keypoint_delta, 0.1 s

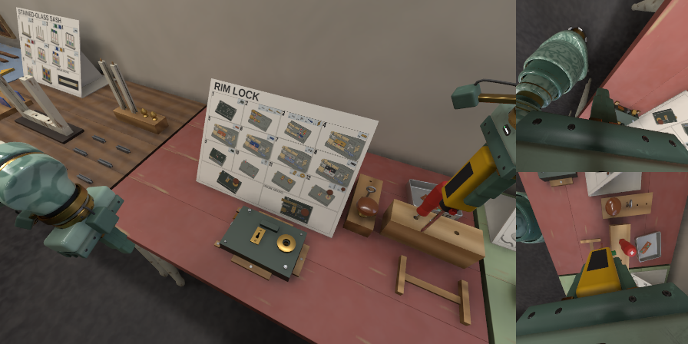R 340 297 236, 0 100 1, 34 -1 94, 42. L -259 443 203, 29 96 -4, 17 0 99, 0. Base. Head 0 48. Camera 565, 0 74 67, 100 0 0

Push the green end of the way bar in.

R445504491513500537483501461 L530497509555475500555475491 B500500500
